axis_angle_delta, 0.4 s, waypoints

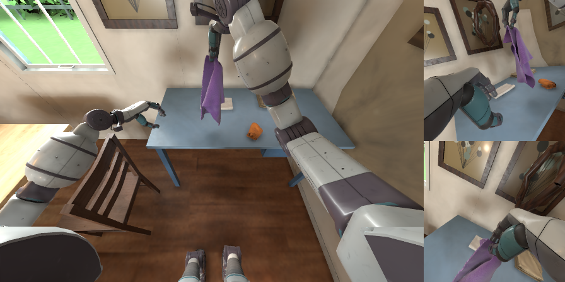R 747 -1 1292, 17 13 -98, 99 1 17, 2, tips 26 50 152, 29 74 155, 6 71 154. L 639 277 1032, 25 -50 -83, -80 37 -47, 46, tips 21 -25 153, 30 -91 155, 6 -91 155. Base. Head 0 52. Camera 100 3 1541, 62 0 -79, 0 -100 0

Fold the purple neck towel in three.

right position: 0.1 -0.3 0.0; rotation: 0.22 0.83 0.52 0.2; gripper: 0.0; thumb: -0.2 1.3 -0.4; index: 0.0 -1.4 -0.5; middle: 0.0 -0.4 -0.2
left position: 0.2 -0.3 0.0; rotation: 0.98 -0.18 0.01 0.5; gripper: 4.6; thumb: 0.0 -0.1 0.0
head: 0.1 0.0
